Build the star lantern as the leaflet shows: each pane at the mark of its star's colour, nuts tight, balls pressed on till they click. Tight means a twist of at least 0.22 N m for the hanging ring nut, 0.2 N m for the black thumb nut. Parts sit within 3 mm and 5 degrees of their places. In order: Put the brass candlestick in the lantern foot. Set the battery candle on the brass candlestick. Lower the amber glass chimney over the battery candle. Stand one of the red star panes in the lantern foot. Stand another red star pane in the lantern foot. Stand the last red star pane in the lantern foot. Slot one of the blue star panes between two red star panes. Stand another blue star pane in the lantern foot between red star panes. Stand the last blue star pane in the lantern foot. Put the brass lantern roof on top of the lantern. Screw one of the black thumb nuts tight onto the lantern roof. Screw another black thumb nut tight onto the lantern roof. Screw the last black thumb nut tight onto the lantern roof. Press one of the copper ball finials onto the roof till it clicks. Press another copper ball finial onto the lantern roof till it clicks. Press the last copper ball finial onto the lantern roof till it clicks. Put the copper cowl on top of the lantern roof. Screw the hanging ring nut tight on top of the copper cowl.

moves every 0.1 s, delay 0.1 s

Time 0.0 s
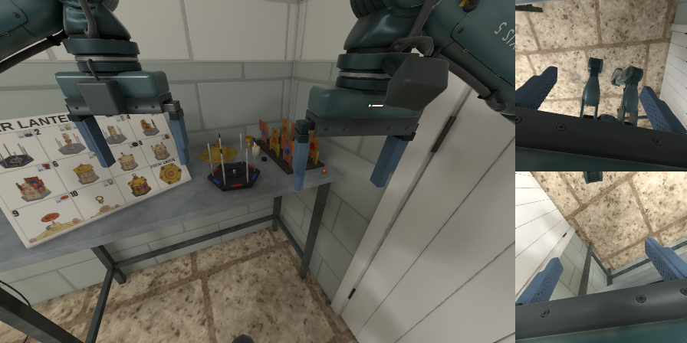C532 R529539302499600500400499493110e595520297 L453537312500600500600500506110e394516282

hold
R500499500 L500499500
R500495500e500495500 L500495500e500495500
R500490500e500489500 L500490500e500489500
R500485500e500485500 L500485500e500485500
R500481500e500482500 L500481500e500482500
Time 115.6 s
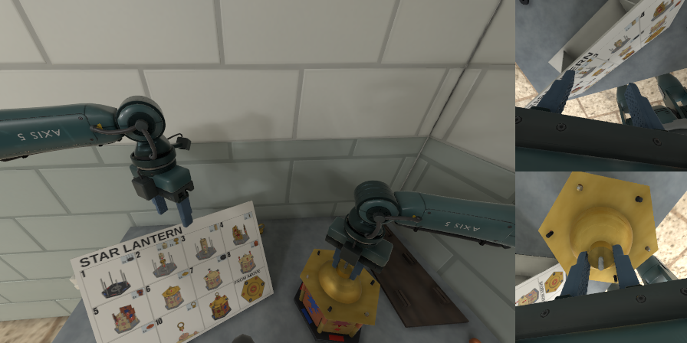C532 R552609310500600501572500431031e620551278 L453576319499600500588501453068e389522280

R500500500500500500514
R500500500500500500511
hold
hold
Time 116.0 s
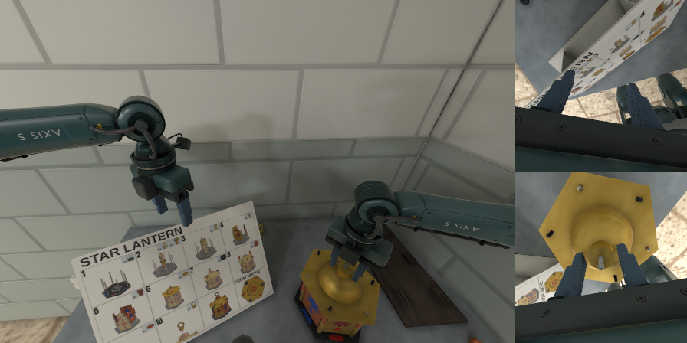C532 R552609310500600501572500431042e620551278 L453576319499600500588501453068e390522281

R500496500
R500487500
R502475500500498500500
R504462502500494500500
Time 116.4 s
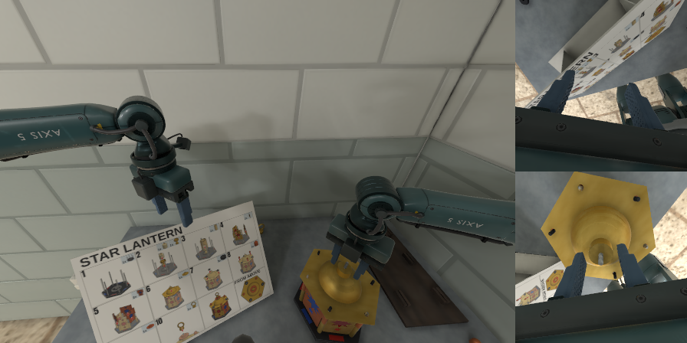C532 R552605310500600501572500431042e620550278 L453576319499600500588501453068e390522281

R510462506500486500500
R518478511500471500500
R525498515499460500503
R528515516499455500500
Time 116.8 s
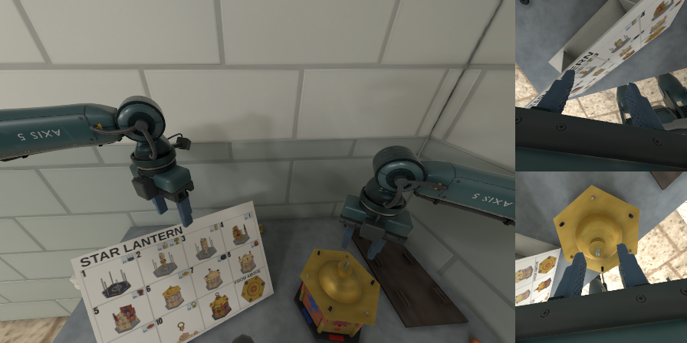C532 R558593313500600501590500457042e622546276 L453576319499600500588501453068e390522281

R528526516500454501497
R527530516501454501500
R527530516501455500500e505502490
R528530515500455500500
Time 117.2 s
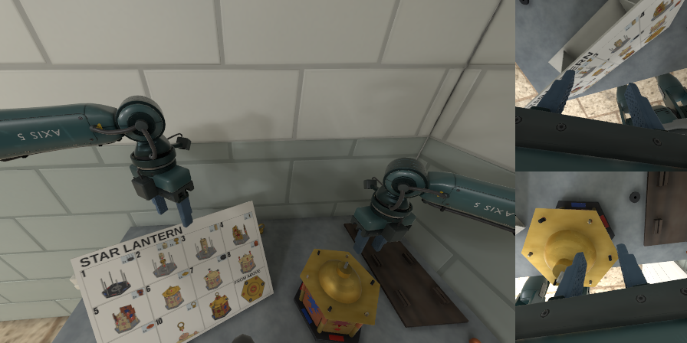C532 R570604320499600500597501523042e625549269 L453576319499600500588501453068e389522281

R528530516500454500500
R528532515500454500500
R527535515501456500503
R524539514501460500500
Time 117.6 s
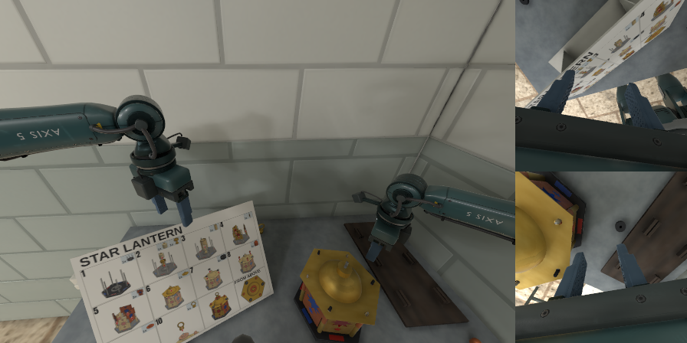C532 R582617327499600499561501579042e626550267 L453575319499600500588501453068e389522280

R520544511501466500495
R514547508500475500500
R508542505500485500500
R503533502
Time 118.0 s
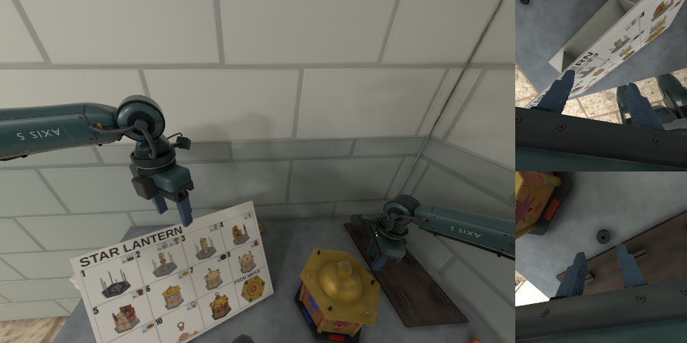C532 R590637331499600499522501598040e625555269 L453575319499600500588501453068e389522280

R501522500501498500500
hold
R500502500
hold
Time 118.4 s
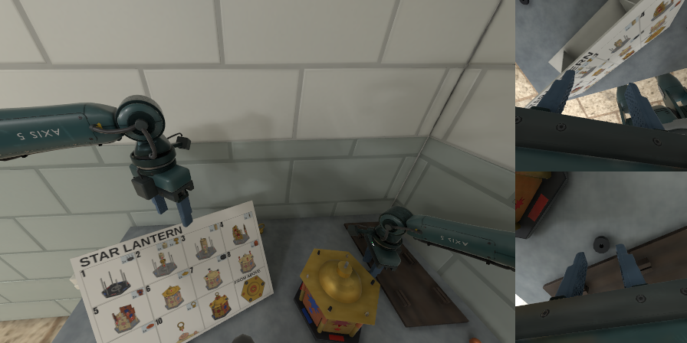C532 R590645332499600500518500598040e623559271 L453575319499600500588501453068e389522280

hold
R500510500500501500500
R500520500
R500523499e495506506
R500519500e495503507
